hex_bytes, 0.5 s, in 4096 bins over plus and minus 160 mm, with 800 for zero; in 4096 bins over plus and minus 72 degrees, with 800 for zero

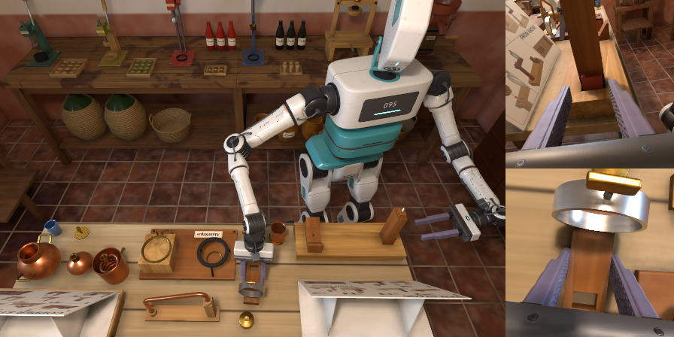R -14 1095 437, -3 94 -34, -100 0 9, 53. L 605 1008 590, -96 27 -5, -4 3 100, 52. Base. Camera 1113, -1 75 67, 100 1 0

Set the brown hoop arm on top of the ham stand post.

94273A4F97A7845885A8F800800800800800800989800800800
